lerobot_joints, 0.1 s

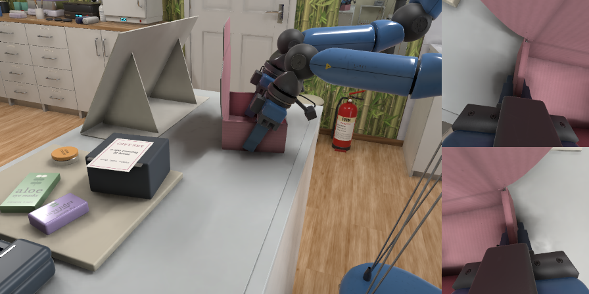R joints -21 19 66 -3 -60 8, 608 -26 20, 43 11 -90, 24 -97 0, 13. L joints -7 4 86 -10 -66 23, 552 192 20, 43 10 -90, 24 -97 0, 14. Torso joints 845. Base. Camera 378 935 381, 28 -85 -44, -94 -33 3
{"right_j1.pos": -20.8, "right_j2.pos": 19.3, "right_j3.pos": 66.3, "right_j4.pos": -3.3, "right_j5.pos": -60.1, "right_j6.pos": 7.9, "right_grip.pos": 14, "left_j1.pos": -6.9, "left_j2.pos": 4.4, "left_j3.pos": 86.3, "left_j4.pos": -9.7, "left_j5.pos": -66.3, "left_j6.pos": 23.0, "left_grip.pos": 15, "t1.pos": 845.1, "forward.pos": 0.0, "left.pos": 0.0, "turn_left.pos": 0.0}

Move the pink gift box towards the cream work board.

{"right_j1.pos": -20.8, "right_j2.pos": 19.0, "right_j3.pos": 65.4, "right_j4.pos": -3.3, "right_j5.pos": -57.8, "right_j6.pos": 8.0, "right_grip.pos": 4, "left_j1.pos": -7.0, "left_j2.pos": 4.8, "left_j3.pos": 83.7, "left_j4.pos": -10.2, "left_j5.pos": -63.7, "left_j6.pos": 23.6, "left_grip.pos": 4, "t1.pos": 843.3, "forward.pos": 0.0, "left.pos": 0.0, "turn_left.pos": 0.0}
